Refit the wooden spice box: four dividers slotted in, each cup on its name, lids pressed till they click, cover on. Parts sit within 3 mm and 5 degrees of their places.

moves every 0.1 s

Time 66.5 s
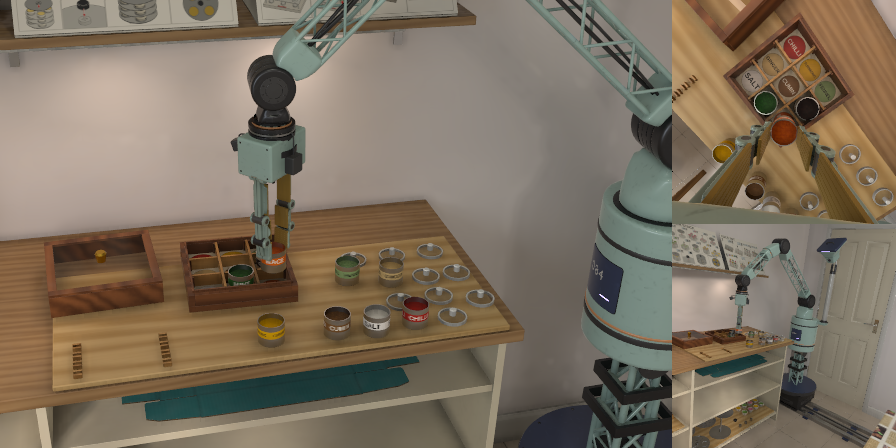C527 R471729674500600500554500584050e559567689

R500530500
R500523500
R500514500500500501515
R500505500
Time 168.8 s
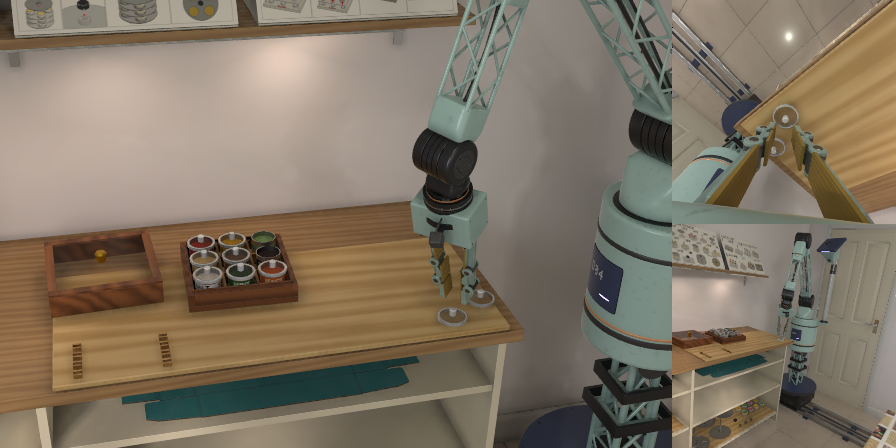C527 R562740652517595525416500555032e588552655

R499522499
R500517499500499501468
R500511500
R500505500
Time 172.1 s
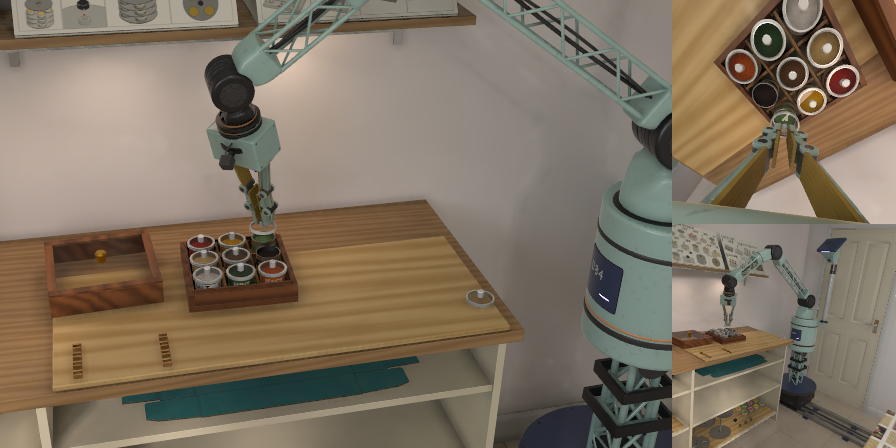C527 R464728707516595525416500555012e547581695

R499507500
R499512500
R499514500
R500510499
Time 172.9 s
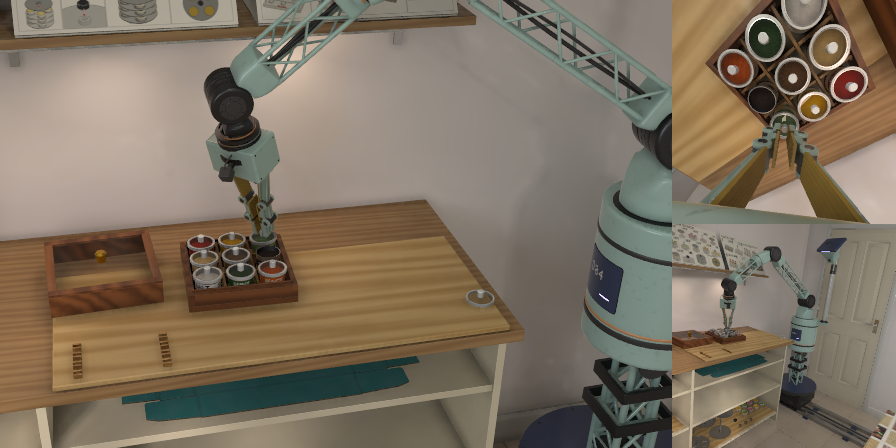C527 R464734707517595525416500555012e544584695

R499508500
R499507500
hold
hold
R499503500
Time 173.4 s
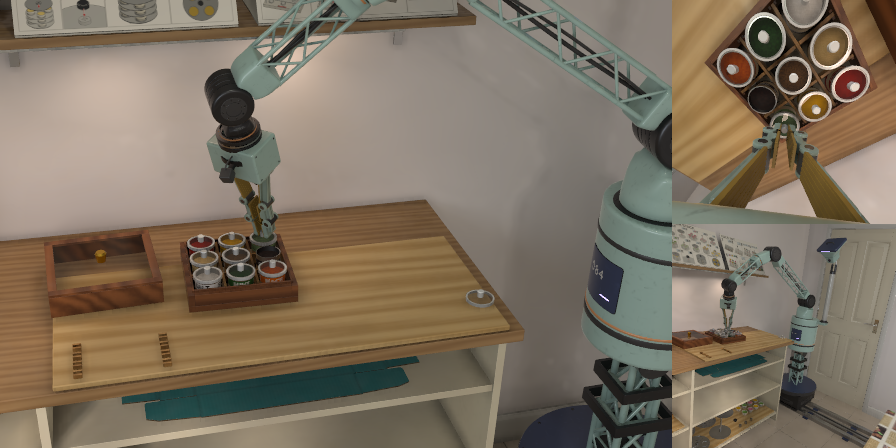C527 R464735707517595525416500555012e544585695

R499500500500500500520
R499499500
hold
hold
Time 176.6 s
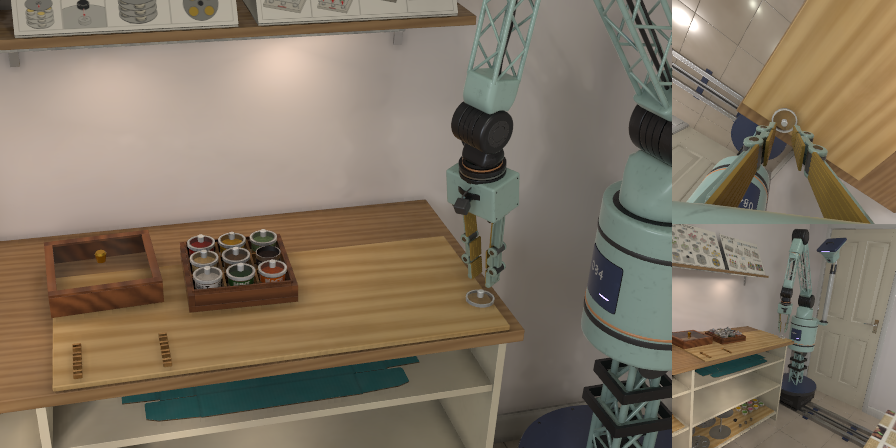C527 R578740670512599512433499574032e594542671

hold
hold
R500509500
R500518500
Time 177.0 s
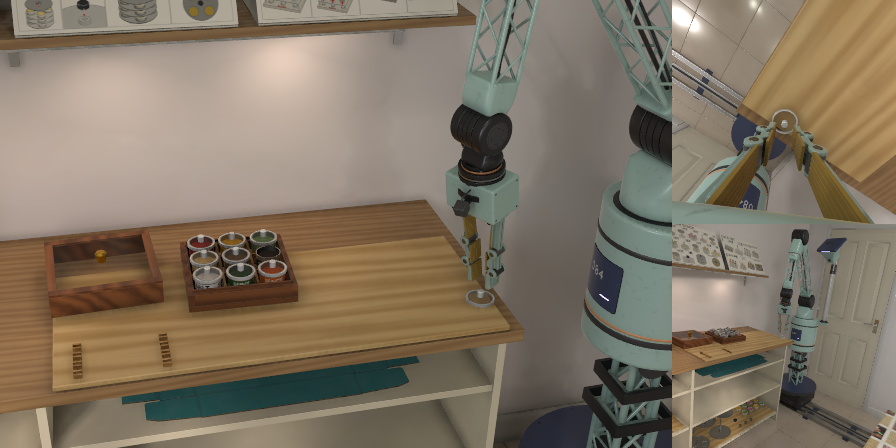C527 R578742669513598512433500574032e593543671

R500522500
R500518500500500500468
R500510500
R499504500
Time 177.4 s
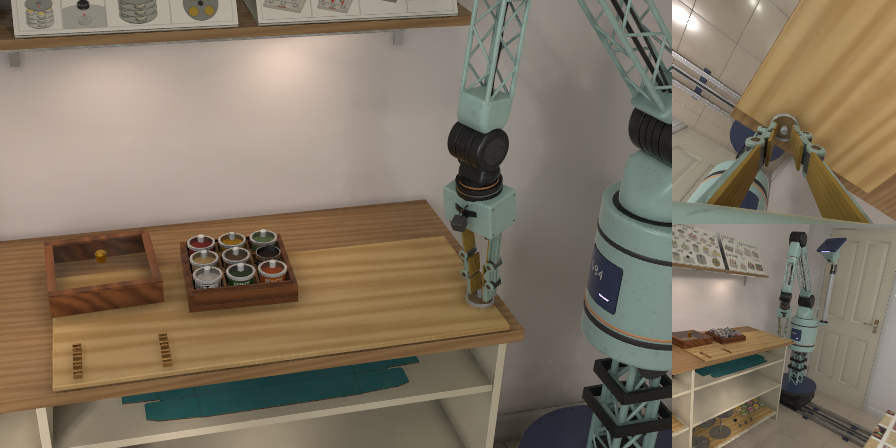C527 R578749669513598512433500574022e586549668

hold
R500500500
hold
hold
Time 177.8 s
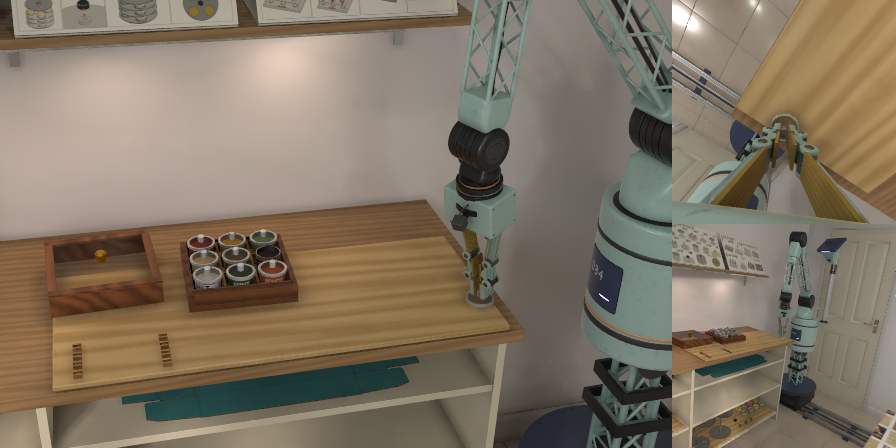C527 R578748669513598512433500574012e586549668

hold
hold
R496493501
R490485502
R472480506
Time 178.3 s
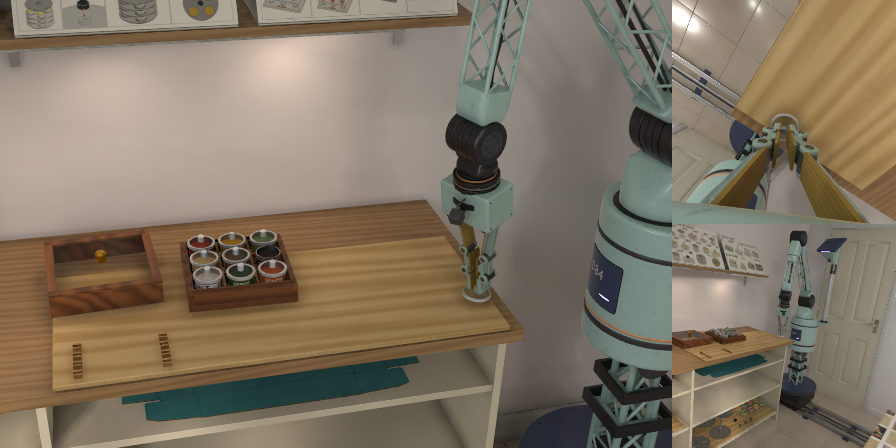C527 R575744670513599512433500574012e588547670

R454481509
R439484512
R434488513
R431491514
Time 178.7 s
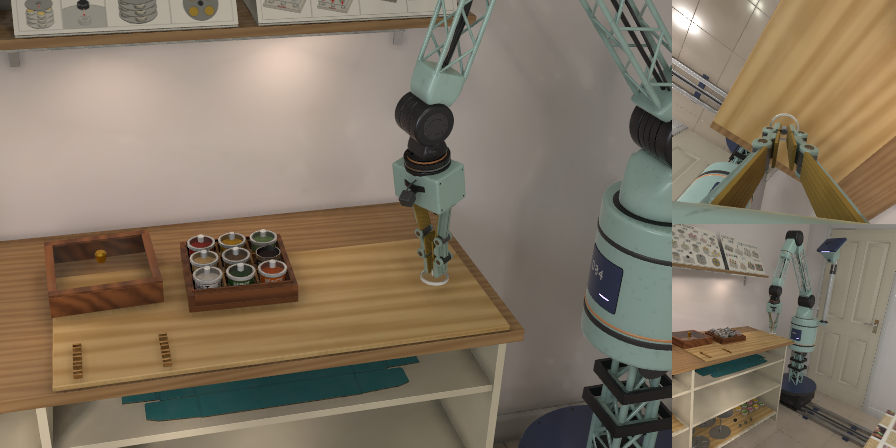C527 R551738675515598511433502574012e585546679

R431491515
R431491515
R431491514
R430491514
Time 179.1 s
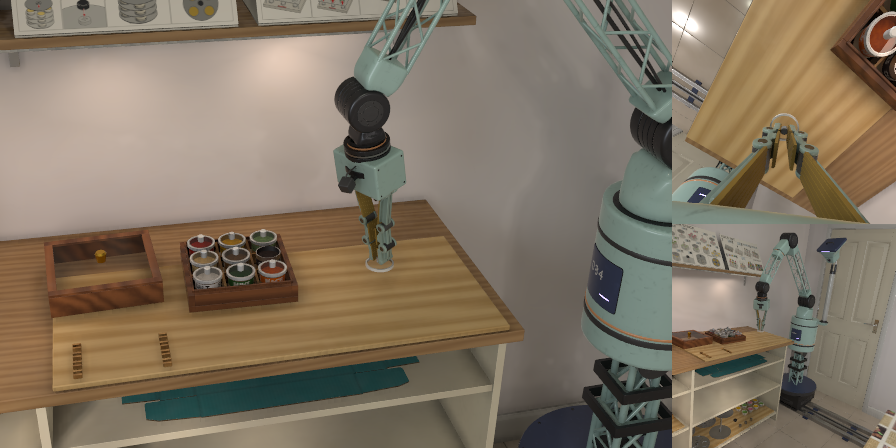C527 R522734680515598511433502574012e576552685

R430491514
R431491514
R431492514
R431492514
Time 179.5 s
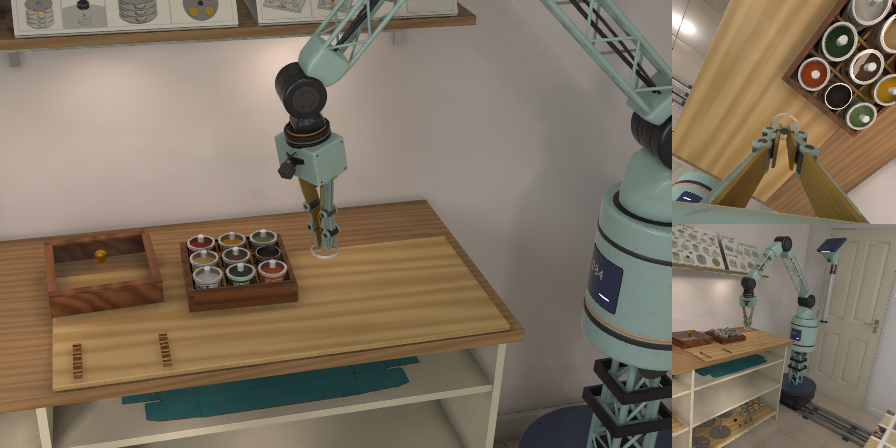C527 R494729685515598511433502574012e565561689

R433493513
R441495512
R450498510
R466503507
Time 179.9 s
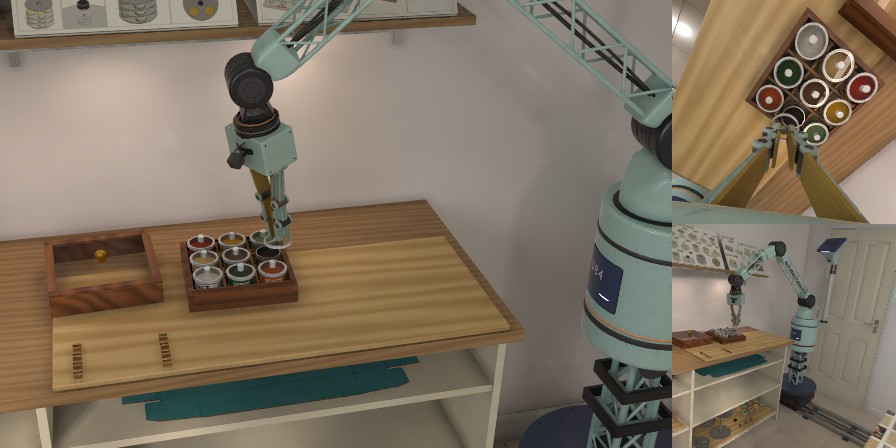C527 R471727690515598511433502574012e553573692

R480506505
R491506502
hold
hold
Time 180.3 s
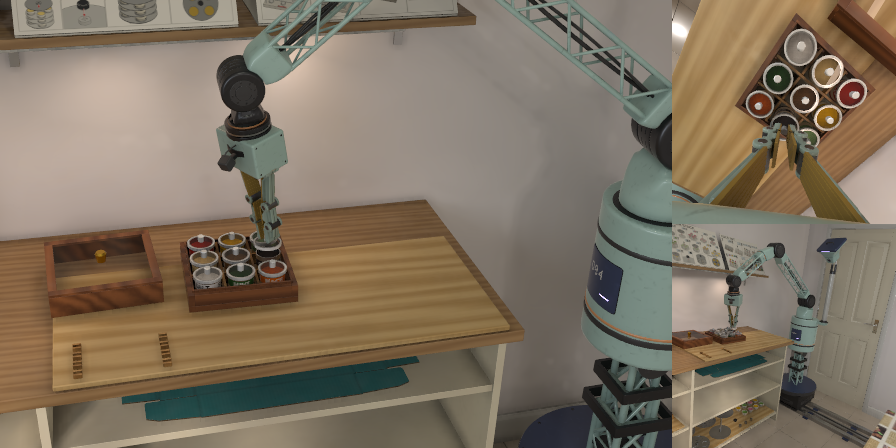C527 R467729690513598512433500574012e551576693

hold
hold
hold
R500506500
R500512500
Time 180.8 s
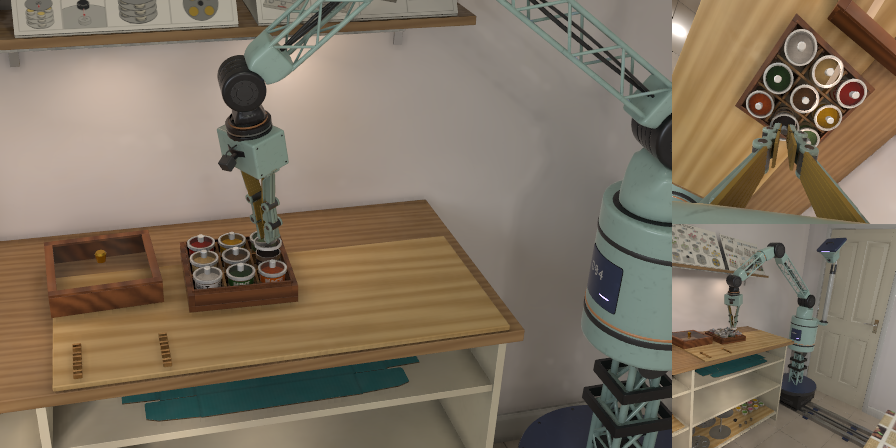C527 R467729690513598512433500574012e551576692

R499514500
R499510500
R500508500
R501508500
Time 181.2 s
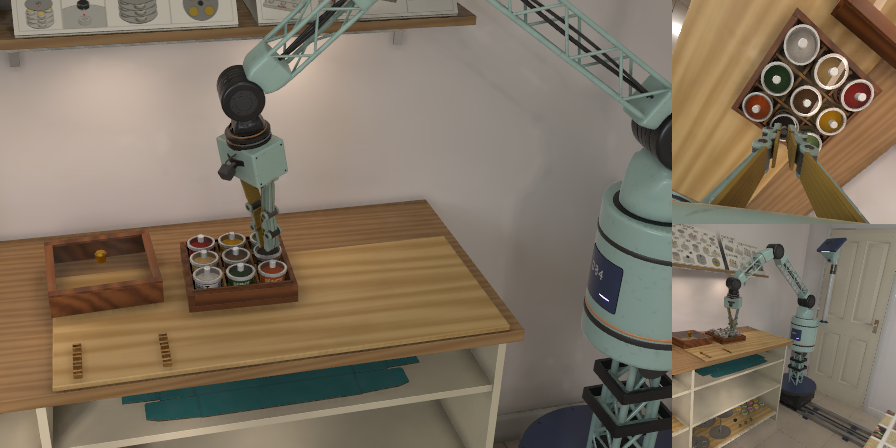C527 R467734690513598512433500574012e549579692

R501510500
R500510500
R500508500
hold
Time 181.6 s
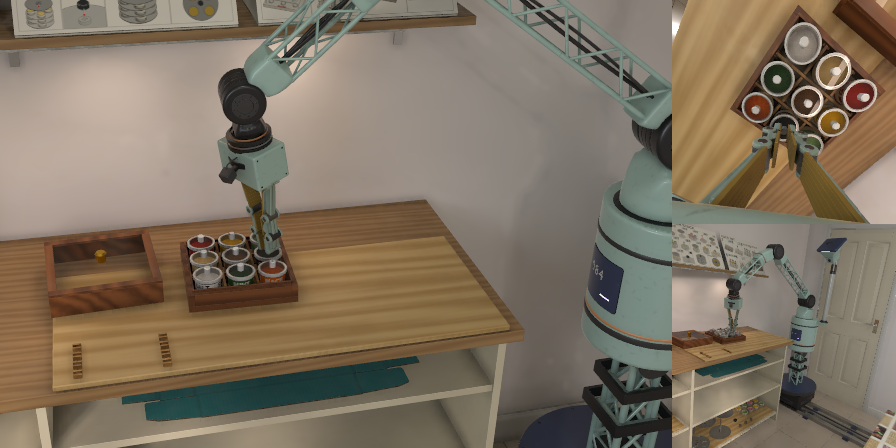C527 R467735690513598512433500574012e548579692

hold
R499504501
R499500501500500500520
hold
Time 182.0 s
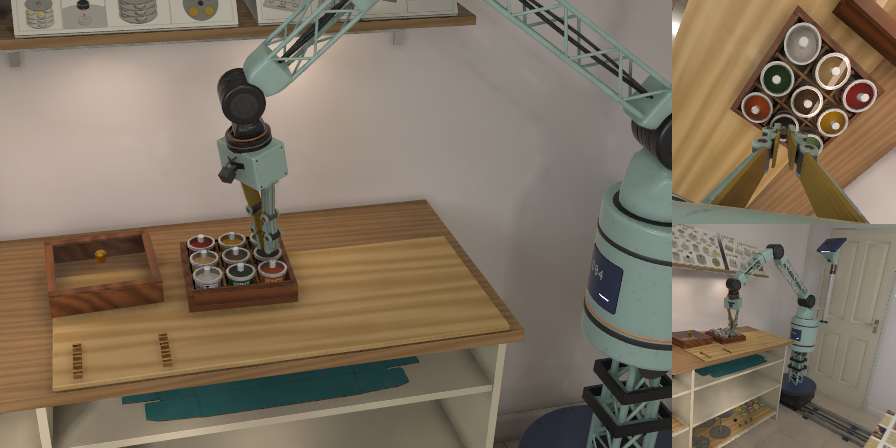C527 R467735690513598512433500574017e549579692

R500500500
hold
hold
hold
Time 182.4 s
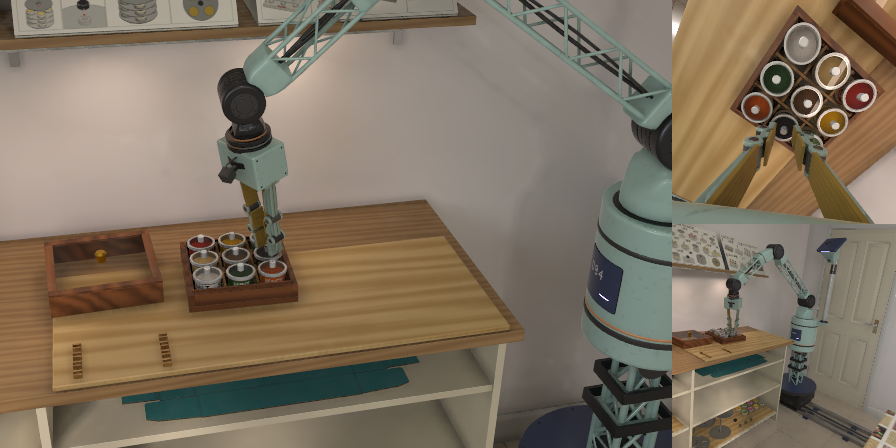C527 R467735690513598512433500574032e549579692

R497491500
R491483499500501500500
R473477498499506503500
R453480496498513507513
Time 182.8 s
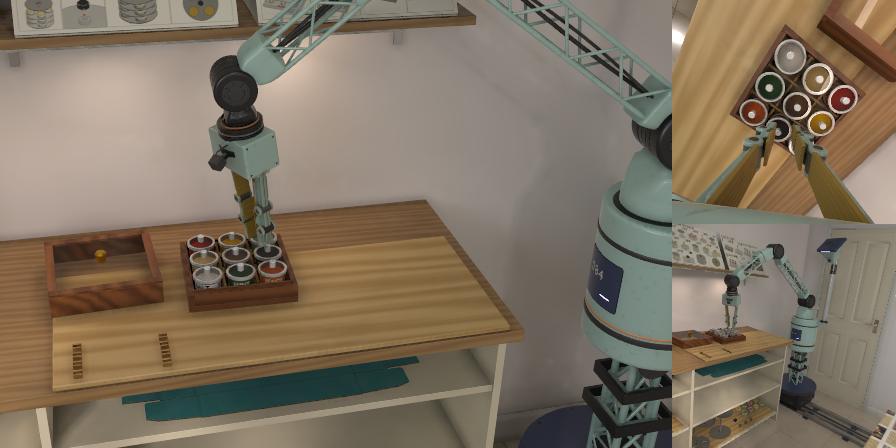C527 R462729690511599511435499576032e549579693

R438487495497518510500
R430494494497521512500
R427499494497524515500
R426500494496527517500
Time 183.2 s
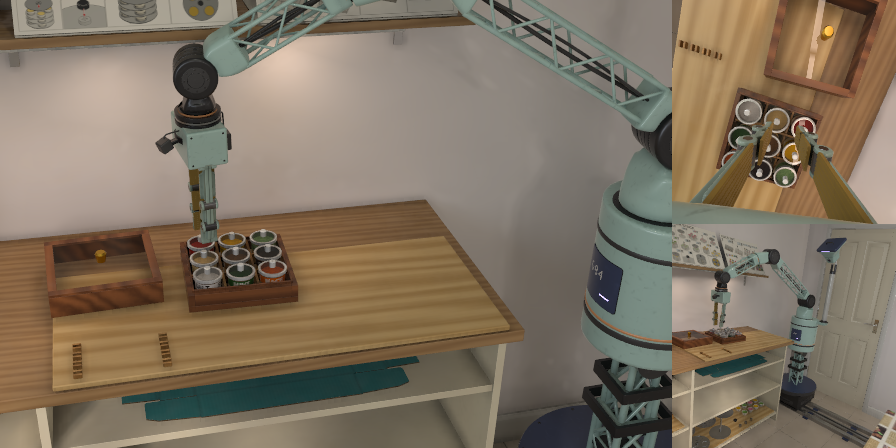C527 R435725687500600506461495592045e541590694

R427499494496527519500
R426499494496527519500
R426499494497525518500
R427499494497522517500
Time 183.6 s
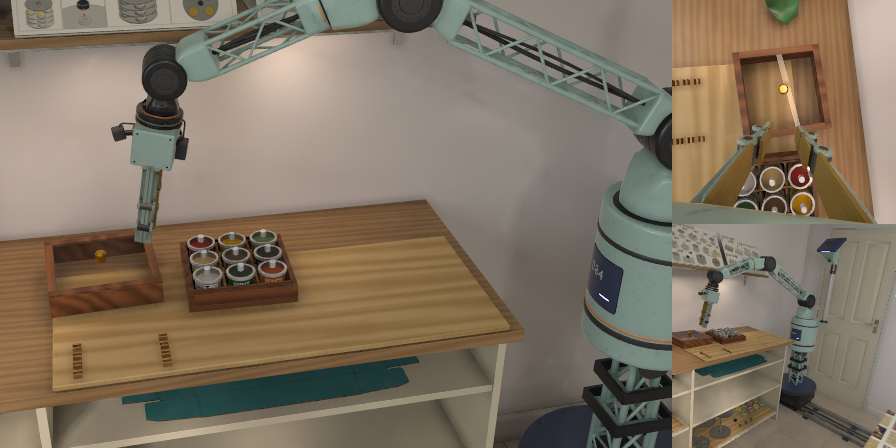C527 R402724684480598505504496600045e532605693

R434502494498517515500
R445504495499513512500
R462507497499509510500
R477509498500506508500
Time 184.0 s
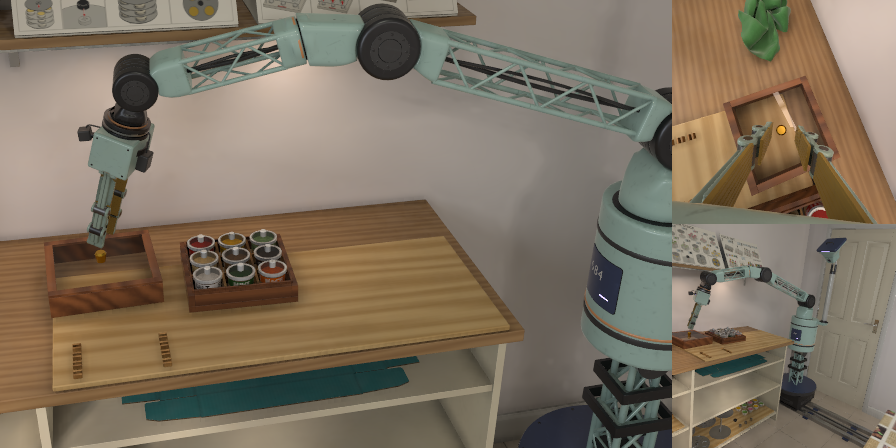C527 R383726683471595507522499598045e524627690

R489505499500503506500
hold
hold
hold
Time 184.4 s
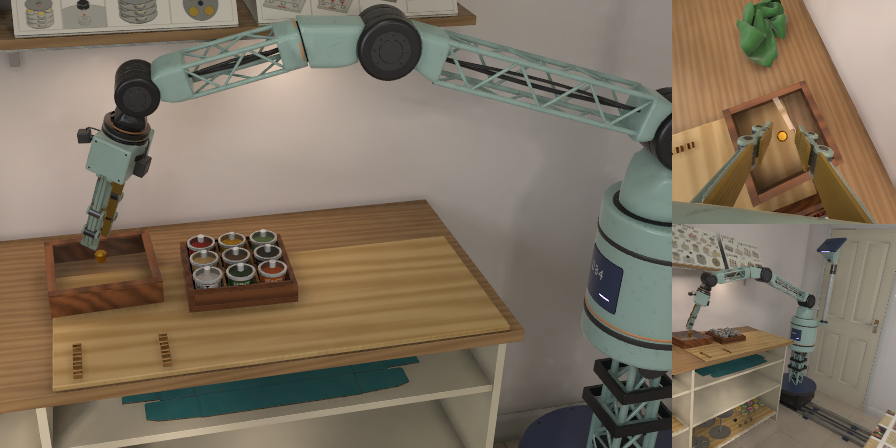C527 R381727682467594508523500597045e524627690

hold
hold
hold
R500506500
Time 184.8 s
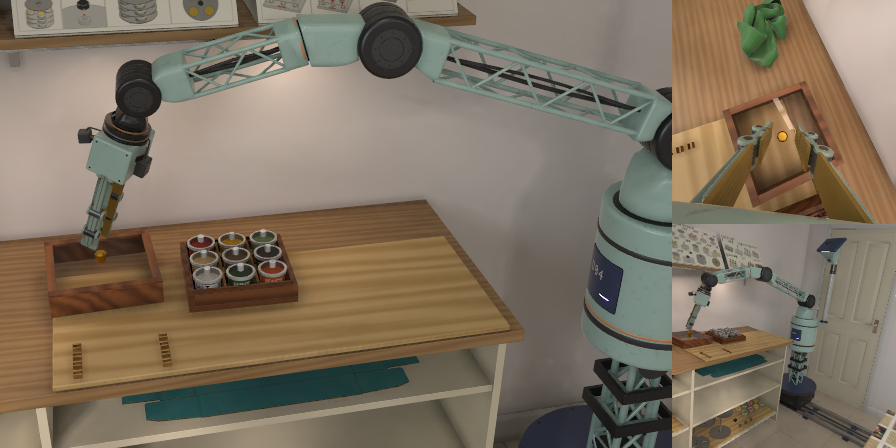C527 R381727682467594508523500597045e524626690

R500513500
R499519500
R499519499
R500517499
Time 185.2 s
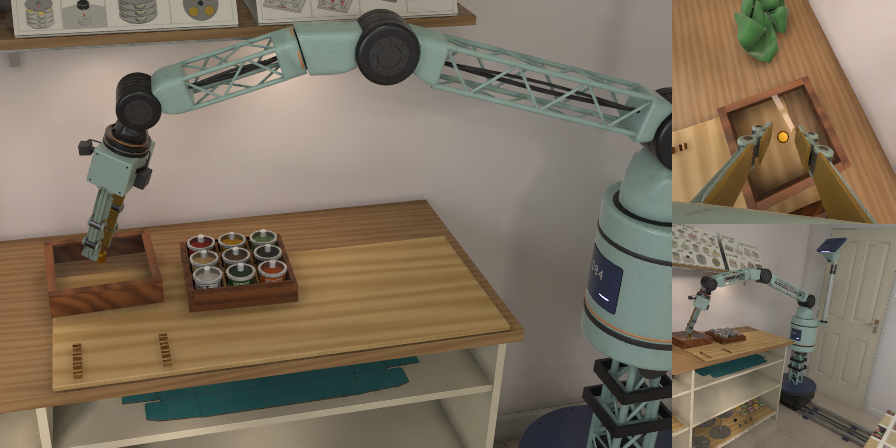C527 R381734682467594508523500597045e523630690

R500514500500500500460
R500508500500500500460
R500503500500500500460
R501500500500500500460
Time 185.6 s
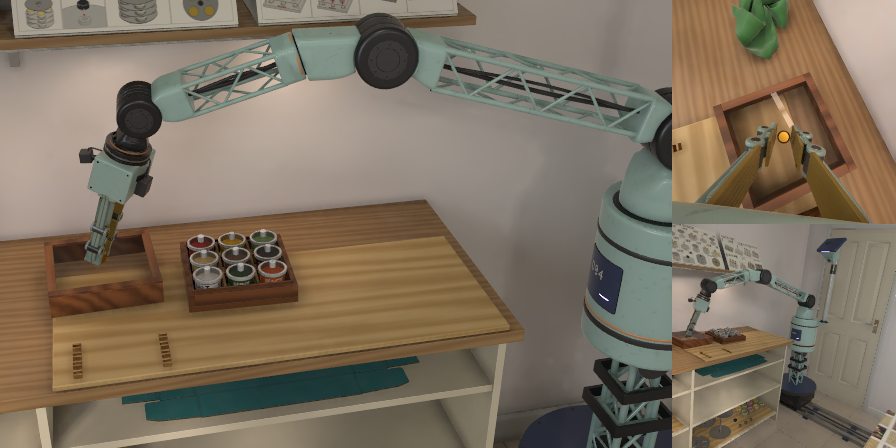C527 R381737682467594508523500597023e523631690

R500500500
hold
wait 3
R500495500
R500488500
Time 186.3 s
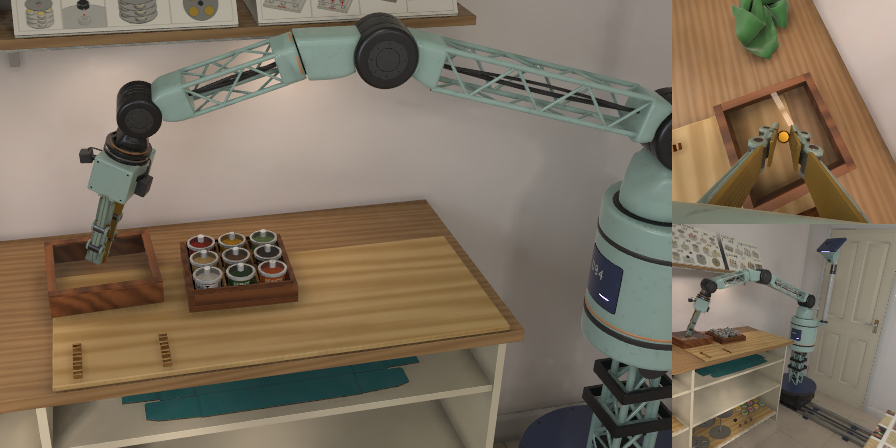C527 R381737682467594508523500597022e523631690

R500475500
R501465500
R507456500500500500500
R515453501
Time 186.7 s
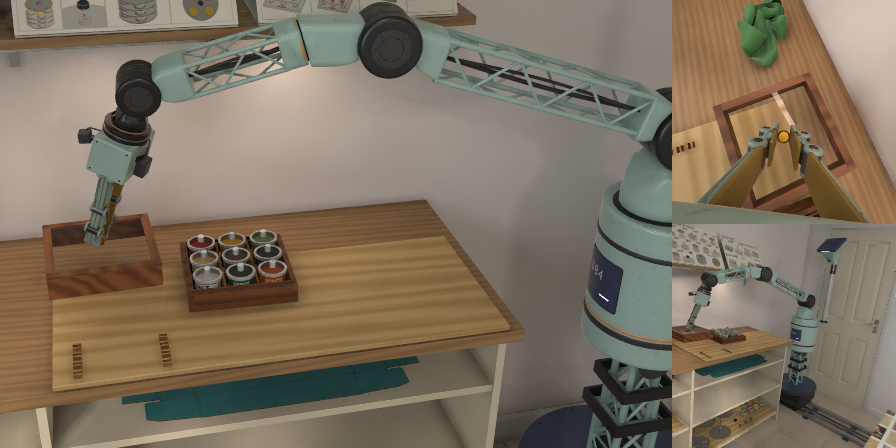C527 R382725682467594508523500597022e525624690

R526459502
R534472502500501499500
R542485502
R549491502500502498500
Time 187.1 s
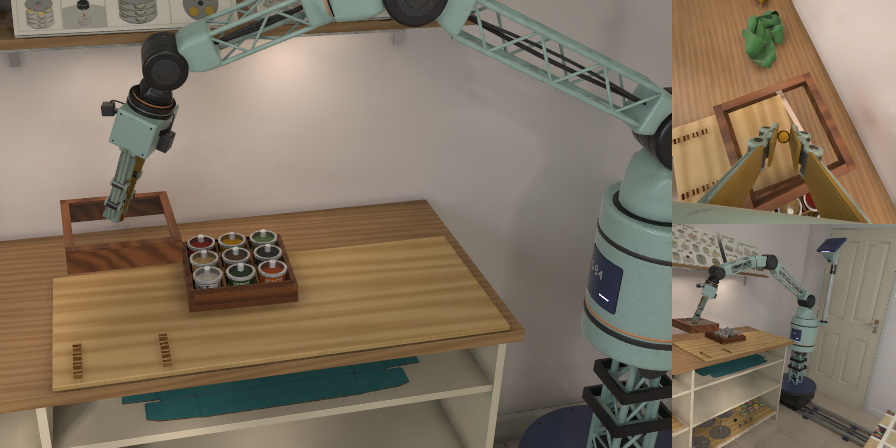C527 R394712683465593508524501597022e536598691

R554496503500503497500
R559500504500503497500
R563501504500503496500
R565500504500503496500
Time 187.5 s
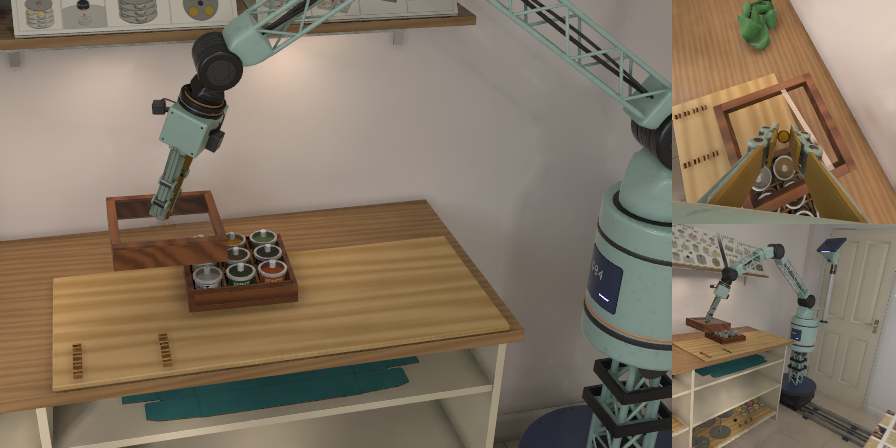C527 R419712684463593509527501596022e551576691

R563500504
R556501504501502495500
R547502503500502496500
R537505502500502496500
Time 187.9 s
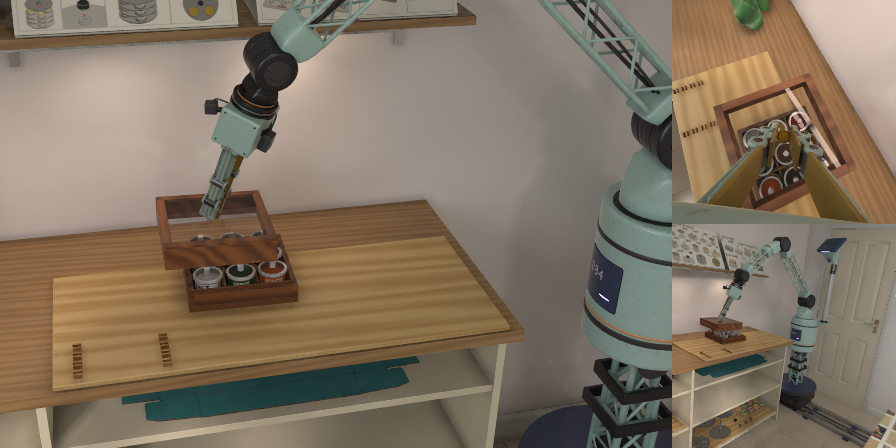C527 R442713686465593510529501596022e564561692

R528506502
R517506501
R508506500
hold
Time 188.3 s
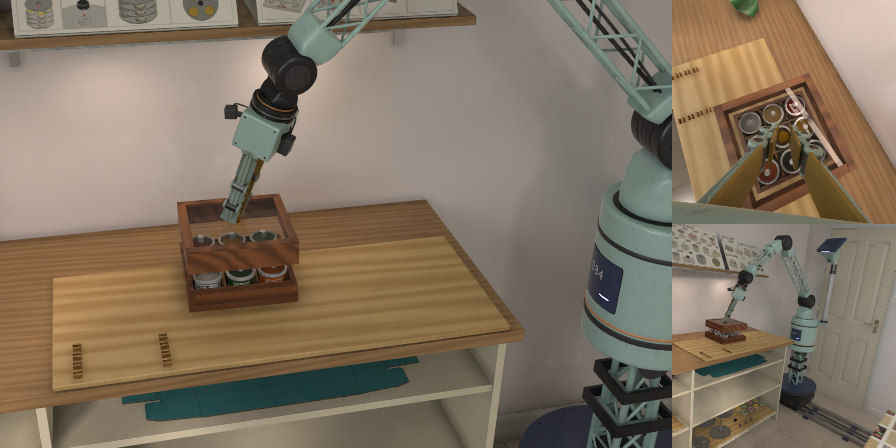C527 R451715687467594510530500595022e567559692

R500501500
hold
hold
hold
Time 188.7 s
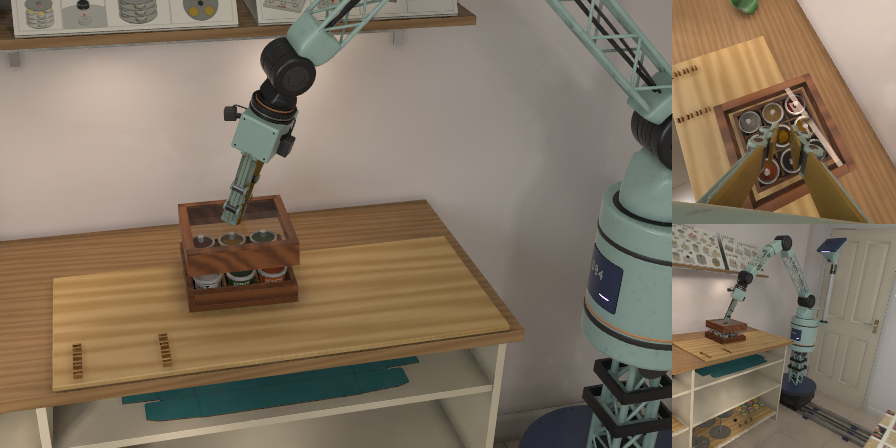C527 R451716687468594510530500595022e567559692

hold
R500505500500501501500
R500511500
R500517500501500501500
R500518500
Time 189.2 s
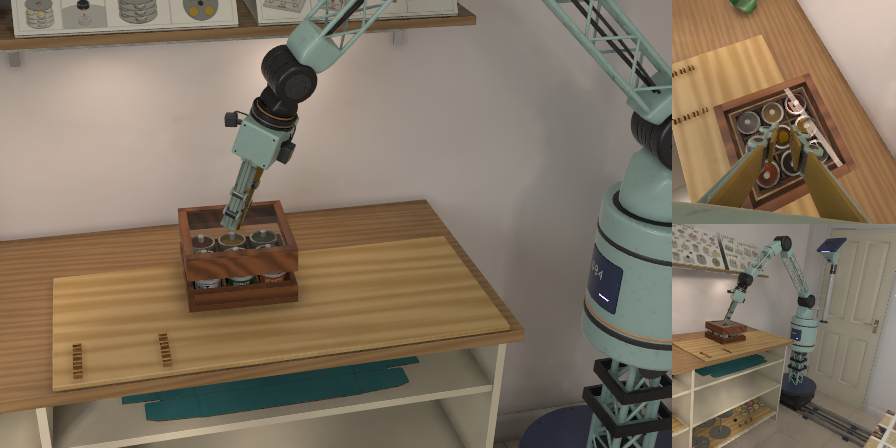C527 R451720687467594511531500595022e565561691

R500517500
R500514500
R501510500
R501508500
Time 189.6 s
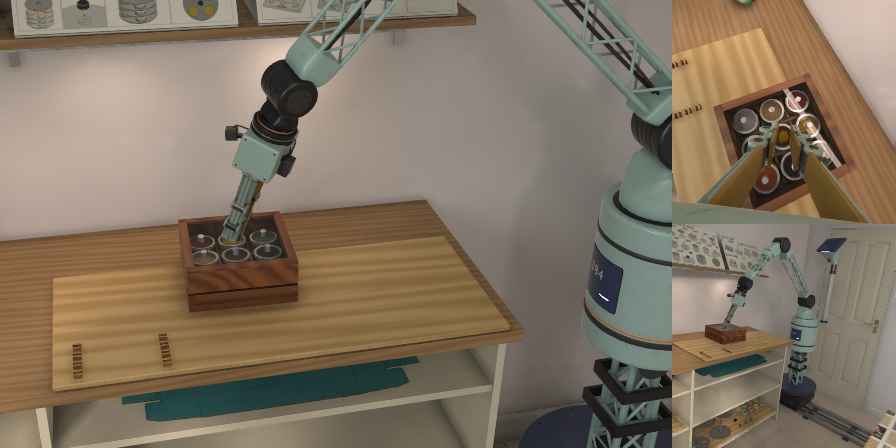C527 R451727687466594511531500595022e562564690

hold
R500501500
hold
hold
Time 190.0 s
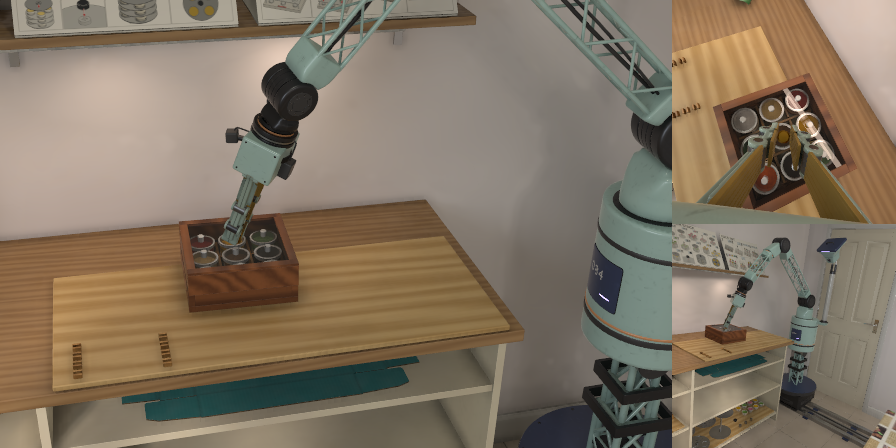C527 R451727687467594511531500595022e561564690

R500499500
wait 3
R500500500500500500523
hold
hold
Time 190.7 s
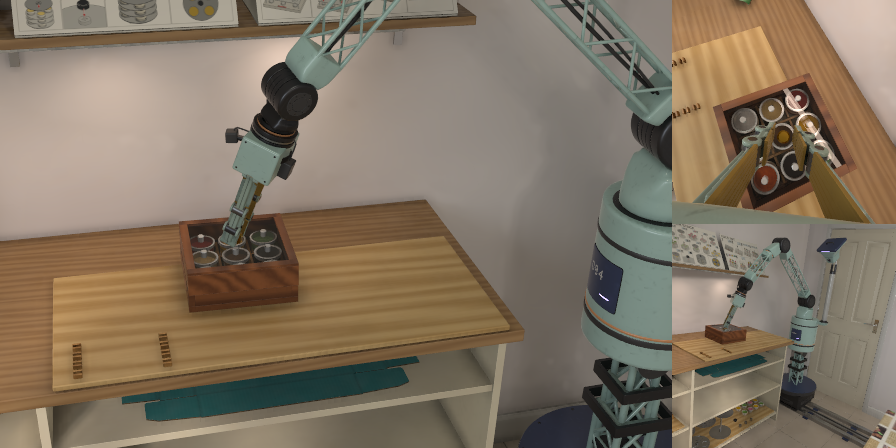C527 R451727687467594511531500595043e561564690

hold
hold
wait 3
R500494500
R501486499
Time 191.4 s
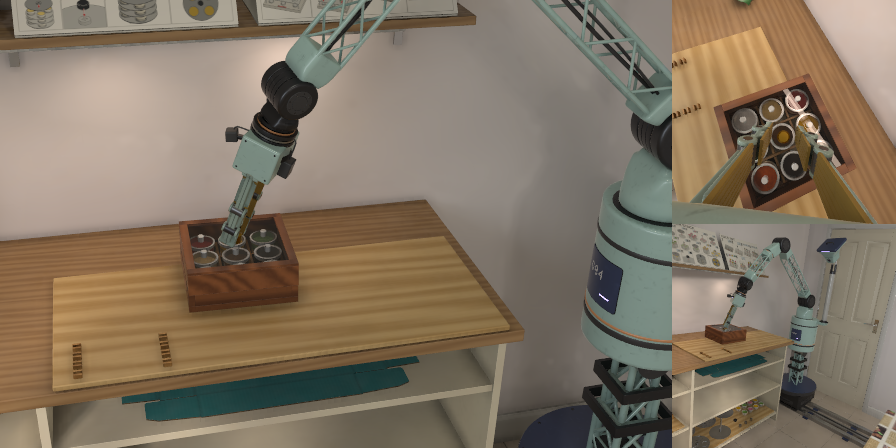C527 R451726687467594511531500595046e562564690

R503470499
R504459498
R505455498
R504461499
